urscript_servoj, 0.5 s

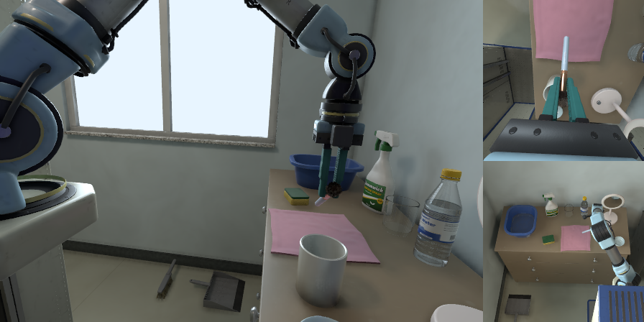R joints 34 35 -45 106 33 52 85, 368 -597 171, 4 0 -100, 0 -100 0, 14. Torso joints 672. Camera -90 -477 328, 97 12 -23, 14 -99 4
servoj([0.5939, 0.6031, -0.7779, 1.8490, 0.5833, 0.9087, 1.4885])
rq_move(212)
set_torso([0.672])

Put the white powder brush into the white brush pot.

servoj([0.3290, 0.7241, -1.0775, 1.8003, 0.1114, 1.0941, 1.7606])
rq_move(226)
